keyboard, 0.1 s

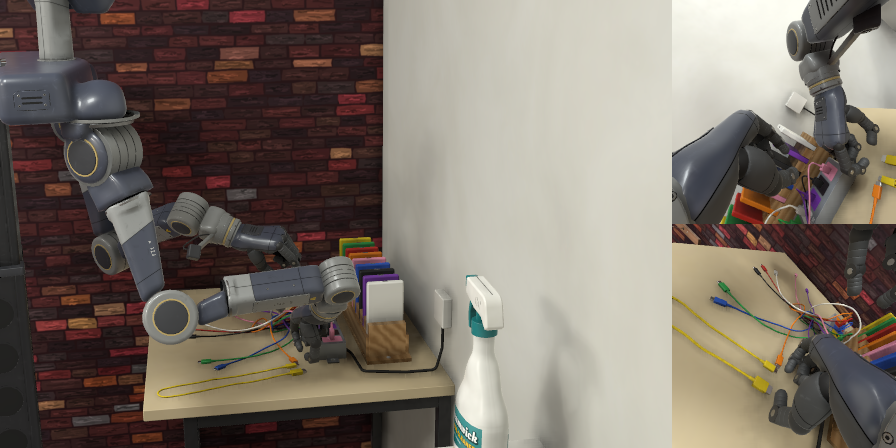R -68 708 1626, -4 100 8, -41 -9 91, 13, tips 17 27 107, 17 67 108, 6 43 74, -10 40 66, -21 39 59. L -97 566 1695, 52 84 16, -83 45 32, 10, tips 15 -29 125, 15 -64 126, 7 -44 74, -10 -41 66, -21 -39 60. Base. Camera 739, 0 26 97, 100 1 0

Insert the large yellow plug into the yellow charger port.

R> d2 f5 e1 L> x1
